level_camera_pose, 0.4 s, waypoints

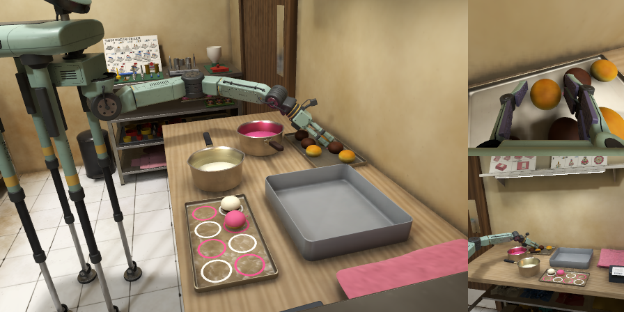R 327 522 1219, 76 63 -19, -15 -11 -98, 67. Base. Camera 556, -2 43 90, 100 5 0
R582630555576563481485489402067 B500500500

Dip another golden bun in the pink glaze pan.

R582631555576563481485489402046
